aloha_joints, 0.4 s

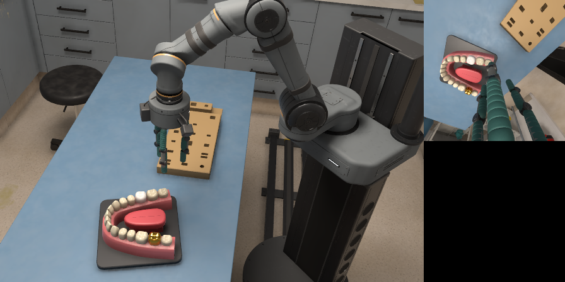R joints -4 37 21 110 -14 57 4, 503 -168 1038, 2 0 -100, -79 -61 -1, 60. Torso joints 823. Base. Camera 996 601 1869, -49 -59 -64, -80 60 5
[-0.071, 0.639, 0.360, 1.916, -0.251, 0.996, 0.072, 0.47, 0.823, 0.000, 0.000, 0.000]

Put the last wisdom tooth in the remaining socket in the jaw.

[-0.061, 0.634, 0.292, 1.922, -0.279, 1.082, 0.043, 0.47, 0.823, 0.000, 0.000, 0.000]
